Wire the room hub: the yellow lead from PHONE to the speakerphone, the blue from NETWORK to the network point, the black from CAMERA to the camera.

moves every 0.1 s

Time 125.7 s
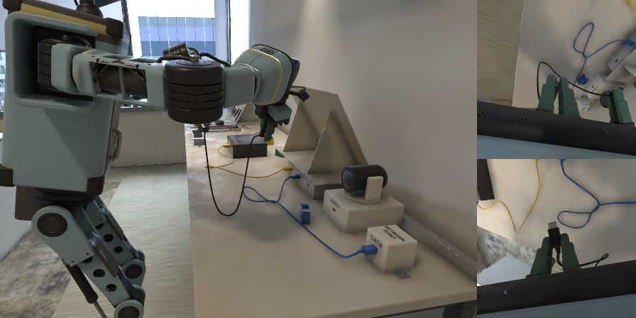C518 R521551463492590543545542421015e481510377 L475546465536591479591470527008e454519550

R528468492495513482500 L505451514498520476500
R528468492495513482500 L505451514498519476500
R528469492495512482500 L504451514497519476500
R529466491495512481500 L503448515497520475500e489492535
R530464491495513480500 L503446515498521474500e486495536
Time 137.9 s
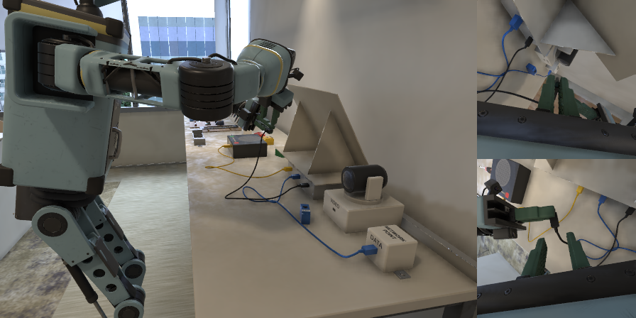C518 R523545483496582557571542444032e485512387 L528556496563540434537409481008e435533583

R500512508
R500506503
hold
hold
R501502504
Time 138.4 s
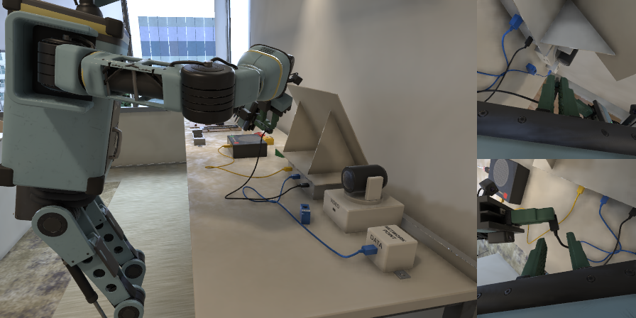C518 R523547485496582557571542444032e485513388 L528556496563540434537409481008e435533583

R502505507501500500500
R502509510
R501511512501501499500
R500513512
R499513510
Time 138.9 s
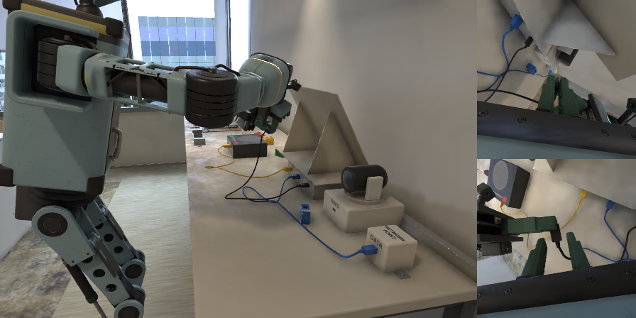C518 R524552491497581558571542444032e486516392 L528556496563540434538409481008e435533583

R500510507
R500507504
R500503502
R500501501
hold
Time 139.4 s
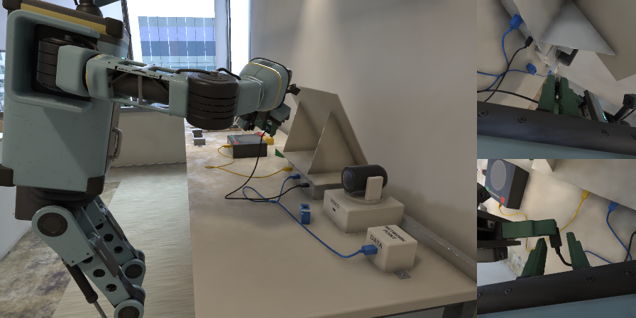C518 R524555493497581558571542444032e487517394 L528556496563540434538409481008e435533583

R500500500500500500468
hold
hold
hold
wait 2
L500500500500500501522
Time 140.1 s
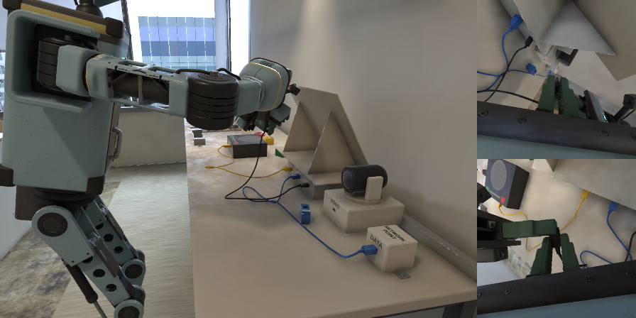C518 R524555493497581558571542444015e487517394 L528556496563540434538409481008e435533583

hold
L500500500500500500500
hold
L499499501
L497498503
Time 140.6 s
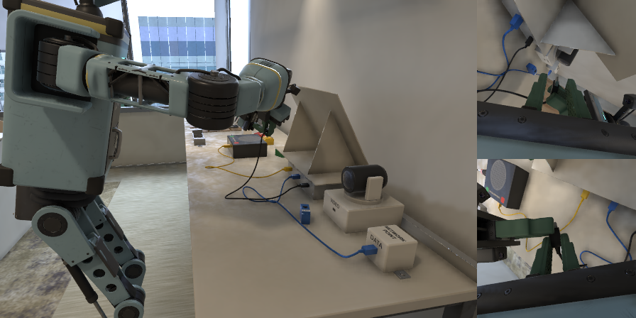C518 R524555492497581558571542444015e487517394 L527556496563541434538410481030e435532583

L493496507
L488493512
R501500501499502499500 L485491514
R502499502497505497500 L485490515
R505499503494509494500 L486491514
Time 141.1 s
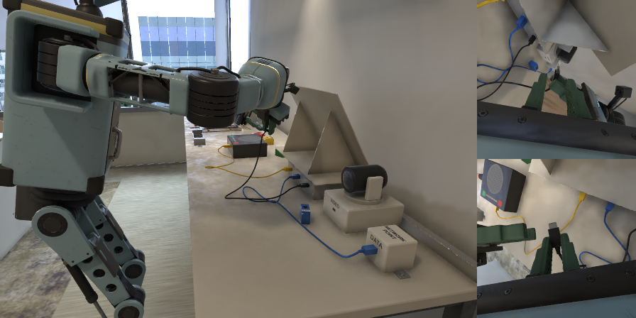C518 R525555493503583556569538439015e487517394 L521552503563541434538410481030e430531591

R508499505491515491500 L488492512
R510499506489519489500 L490494510
R511498506488521488500 L492495508
R510497505488520488500 L493496507
R509496504489519489500 L494497506
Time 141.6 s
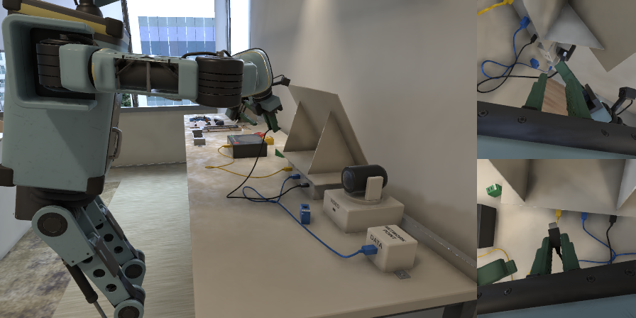C518 R530554496536588530548511413015e490509403 L516549508563541434538410481030e425529596

R507497503491515491500e504487524 L496497505
R505498502494510494500 L497498503
R503499501497506497500
hold
L500500500
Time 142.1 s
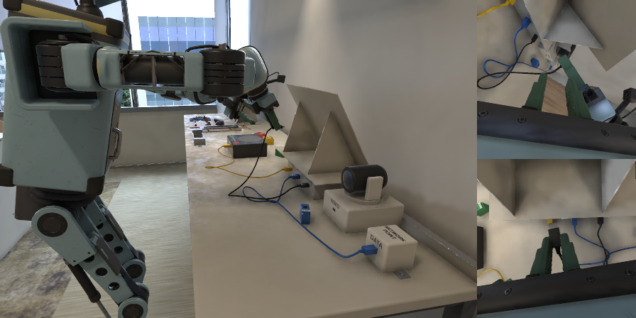C518 R532553497546587518535500406015e491505411 L515548509563541434538410481030e423529598

hold
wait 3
B500498499
B500494498
B500489496
B500485494
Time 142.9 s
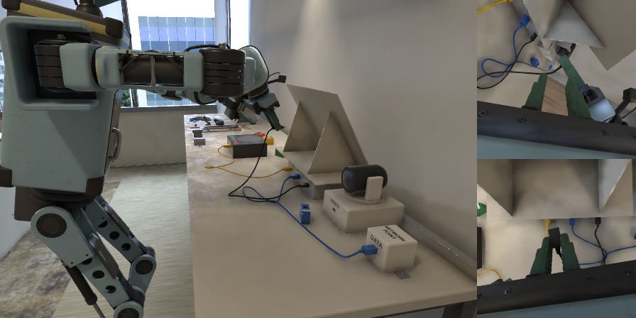C518 R532553494546587518535500406015e491505408 L516548506563540434538409481030e425529595

B500481492
B500477491
B500473490
B500470489
R500500499 B500468488
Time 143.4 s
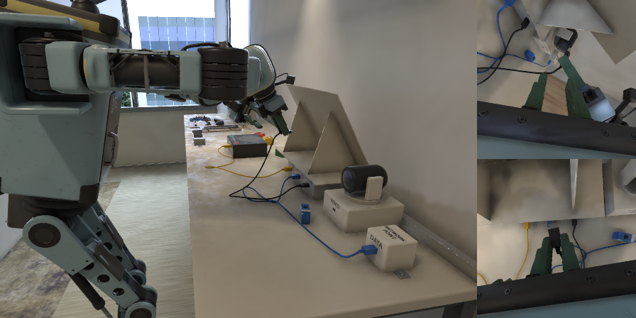C518 R537553476547587516532500405015e492505392 L520548489560541431537410479030e433529581

B500466487
B500465486
B500464486
B500463486
B500462486
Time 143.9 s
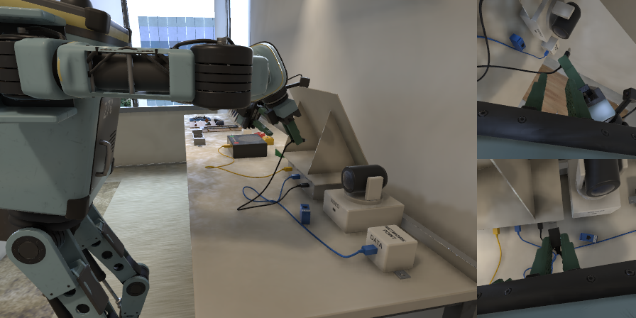C518 R542553449548587514527500404015e493505368 L526548463557541428536410477030e443529560

B500462486
B500464486
B500466486
B499468487
B499470488
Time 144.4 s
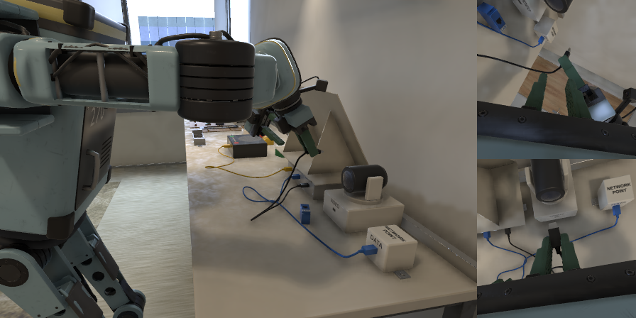C518 R545553422548587511522501402015e492505343 L530548436553541426535410475030e452529538

B500472490
B501475491
B500480492
B500484493
B500488495
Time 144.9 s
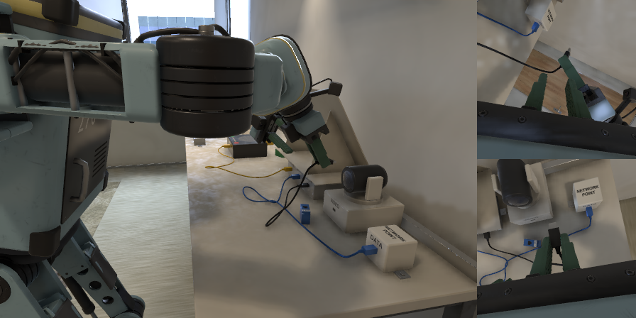C518 R547553404549587510518501402015e491505327 L532548419550541424534410474030e458529523

B500492497
hold
hold
hold
R500503502 L505500502501497502500
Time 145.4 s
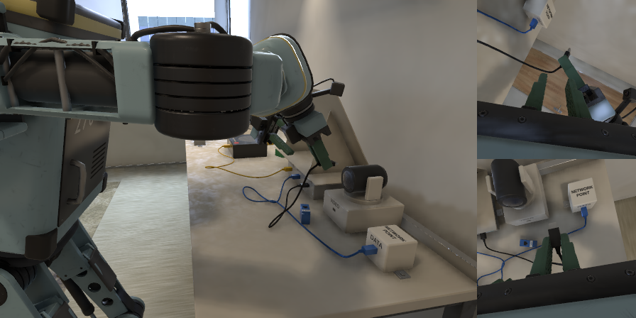C518 R547553402549587509518500402015e491505325 L532548417550541423534410474030e459529521

R501508503 L512501503502493504470
R503515506 L523501506503487507500
R504520510 L533502510504481510500
R504525513 L540503513505477513500
R504528514 L543503514506474514500
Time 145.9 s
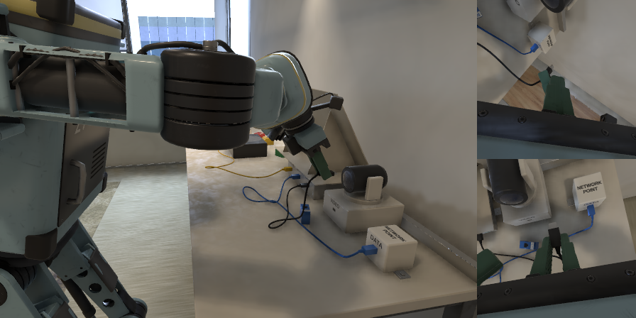C518 R548562406549587509518500402015e491510330 L546549421561554442554418481000e465528513

R504529514 L544503515507473515500
R504528514 L544502515506473515500
R504528513500501499500 L542502515506474514500
R504527513 L538503514506475513500
R504522511 L532502512506478512500
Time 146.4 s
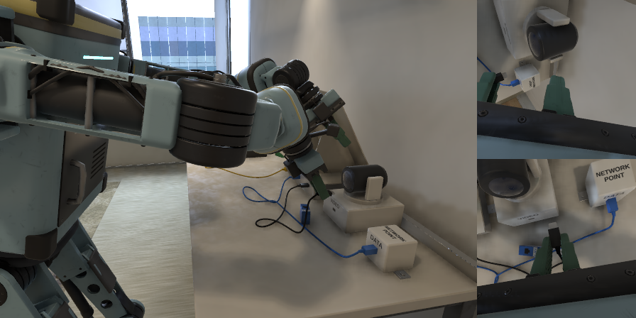C518 R551577413549587508517500401015e491518340 L569551429563575481577437505000e477519490

R503518509 L526501509505482510500
R502514507 L522501508504485508500
R501512506 L518501506503488506500
R501509504 L512500505502492504500
R501505503 L506500503502496502500
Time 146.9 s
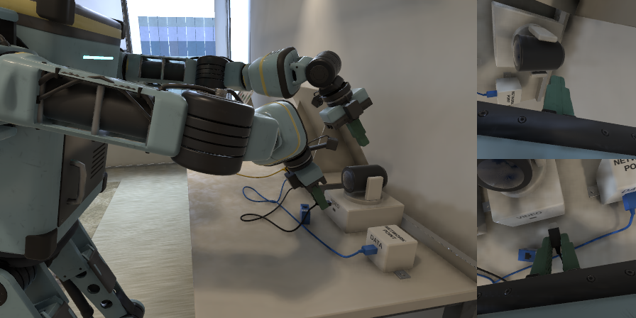C518 R552585417549587509517500401015e491522345 L580551433553585501582448522000e481509466

hold
hold
hold
hold
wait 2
R500499499
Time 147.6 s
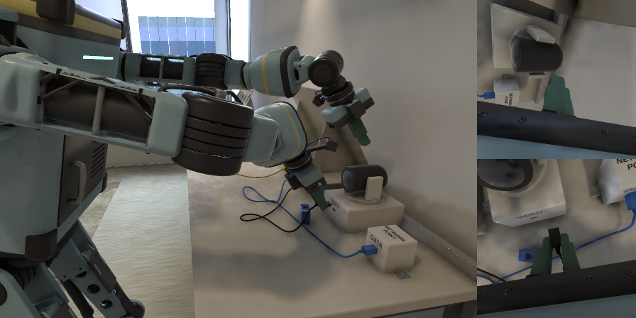C518 R552585417549587509517500401015e491522345 L580551433553585502582448523000e481508464

hold
hold
hold
R501503504 L500504499
R503508508500499500500 L501508498499499500500
R504514514501498501500 L501514498
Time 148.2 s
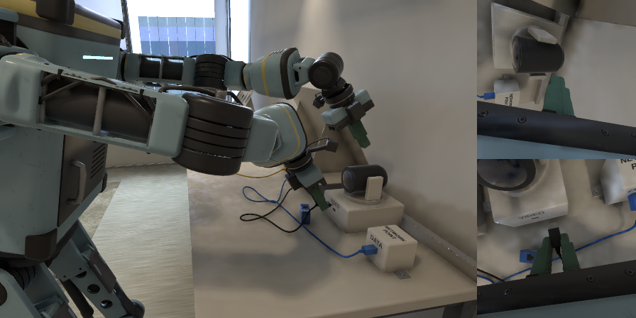C518 R553587418549587509517500401015e490523347 L580553433553585502582448523000e481509463

R505518519 L501517498
R503519520501498500500 L501517499
R500517519 L500513499
R499513514 L500509499
R499508509 L500506499
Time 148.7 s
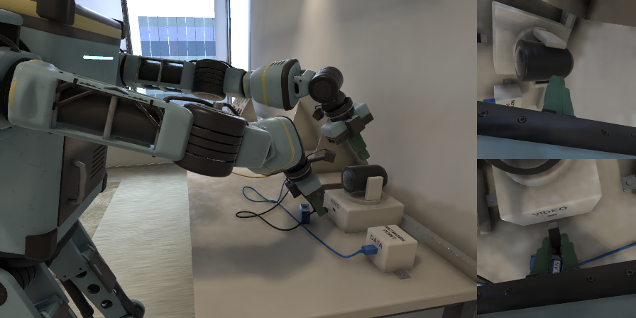C518 R554596428548587511520502402015e488528359 L581561432553585502582448524000e480512461

hold
R500503501
hold
hold
hold
L500502500
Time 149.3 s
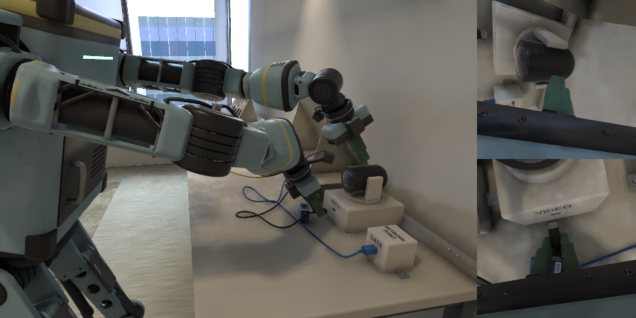C518 R554597429548587511520502402015e487528360 L581561432553585502582448524000e480513460

L500504500
L500507500
L500507500
L500507500
L501507501
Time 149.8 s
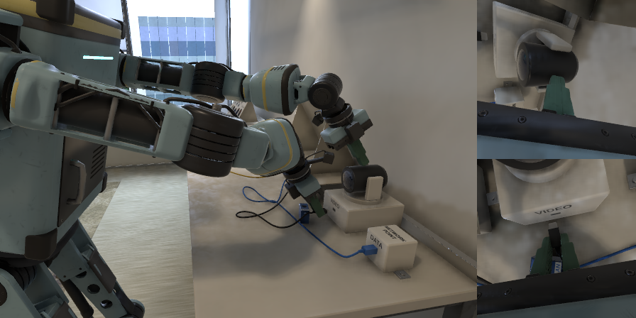C518 R554597429548587511520502402015e487528360 L581564432553585502582448524000e480514459

L501507500
R500501500 L501508500
L500509500
hold
hold
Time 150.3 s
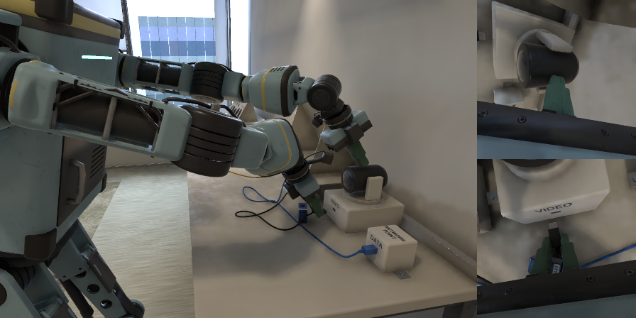C518 R554597429548587511520502402015e487529360 L581565432554584502582447523000e480514459

hold
R503499499
R504497497
R505497496501501499500
R505497496
R505498497500501499500
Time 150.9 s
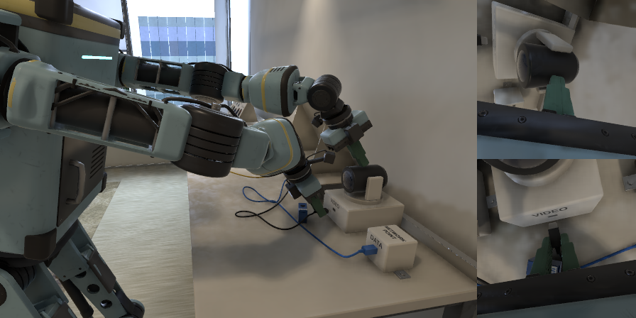C518 R555596428549586512519502402015e488528359 L581565432554584502582447523000e480514459

R507499499 L501508500
R507500500
R507500501
R507500502
R507501502
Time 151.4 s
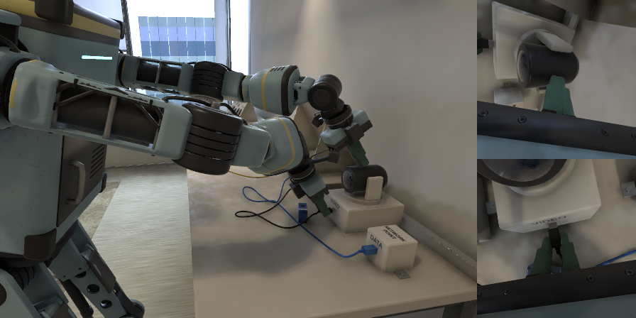C518 R557595428550586511519502402015e487528361 L581565432553584502582448523000e480514458

R508500501
R509500501
R511500501
R512500501 L500509500
R512500501
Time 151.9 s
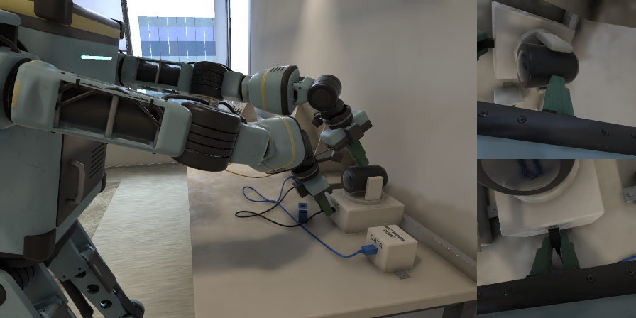C518 R559595428549587511519502402015e487528364 L581565432554584502582447523000e480514459

R512500501
R513501501
L500510500
L501511500
hold
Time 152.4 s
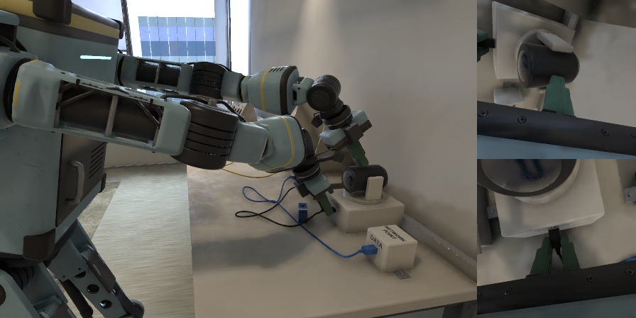C518 R560595428548587511518502402015e486528366 L580565432554584502581447523000e480514459

hold
R506500500
R502500499
R500500499
L501510501
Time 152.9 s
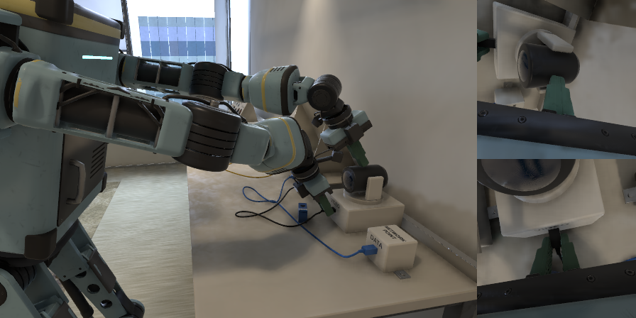C518 R560596428550586511519502402015e487528364 L580565432553584502582448523000e480514459

R501500499 L501509501
hold
hold
R501501500
hold
hold
